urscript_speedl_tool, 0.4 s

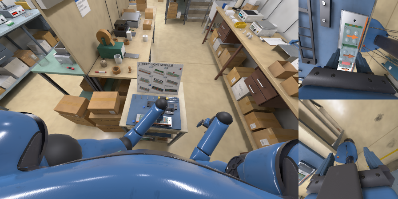R 414 746 208, 0 100 0, 79 0 -61, 94. L 75 756 302, 0 100 0, -9 0 -100, 49. Base. Camera 845, 0 84 54, 100 0 0

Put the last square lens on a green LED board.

speedl(in_tool([0.000, 0.000, 0.000, 0.00, 0.00, 0.00]), a=5) # right
rq_move(0) # right
speedl(in_tool([0.000, -0.001, 0.031, 0.00, 0.00, 0.00]), a=5) # left
rq_move(152) # left
set_base([0.000, 0.000, 0.000])
